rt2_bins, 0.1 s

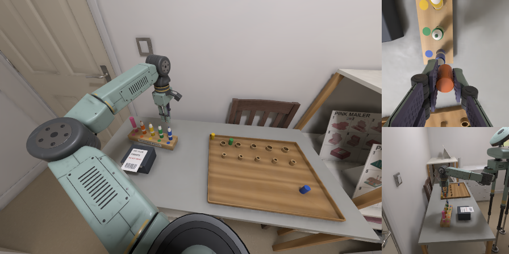R 726 195 187, 0 -1 -100, 98 -20 0, 20. Base. Camera 239 11 581, 73 10 -67, 13 -99 0

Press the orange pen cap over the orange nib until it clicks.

0 130 146 132 128 128 131 233 128 128 128
